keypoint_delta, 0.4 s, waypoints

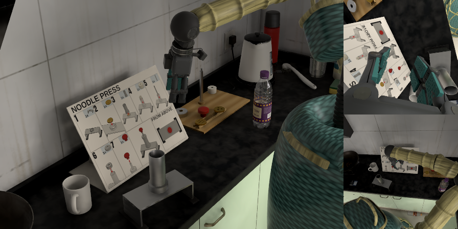R -8 674 1386, -14 97 18, 13 19 -97, 55. Base. Camera 1770, -1 48 88, 100 3 0

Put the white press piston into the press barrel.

R548494618455478513509502540 B500500500
